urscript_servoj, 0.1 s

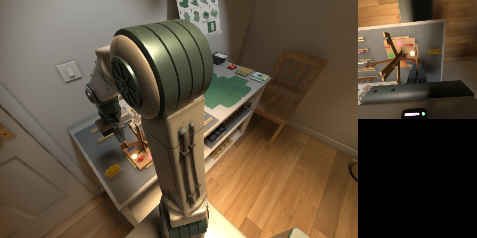R joints 31 4 30 123 -2 54 0, 422 -12 196, -1 0 -100, 0 100 0, 3. Torso joints 510. Base. Camera -18 93 685, 51 -50 -70, -70 -72 0
servoj([0.5359, 0.0680, 0.5201, 2.1495, -0.0397, 0.9399, 0.0032])
rq_move(247)
set_torso([0.510])
set_base([0.000, 0.000, 0.0000])

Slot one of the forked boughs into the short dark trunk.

servoj([0.5331, 0.0759, 0.5194, 2.1562, -0.0452, 0.9265, 0.0082])
rq_move(255)
